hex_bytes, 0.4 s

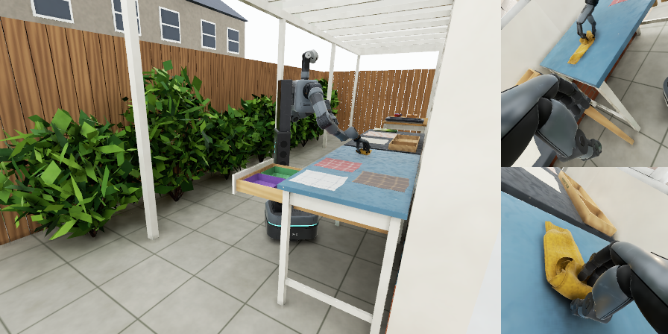R 903 474 2053, 22 97 9, 91 -23 34, 30, tips 17 24 124, 26 71 125, 6 71 124, -14 67 121. L 790 353 2572, -2 100 -1, -47 0 88, 52, tips 17 -13 124, 27 -81 125, 6 -81 124, -16 -81 121. Base. Camera 1297, 0 29 96, 100 -1 0

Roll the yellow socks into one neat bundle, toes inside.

80381E814800800800C4880183D8028048127FC8008008008057BB802800800800800800800750800800800800800800800800800800800800800800800
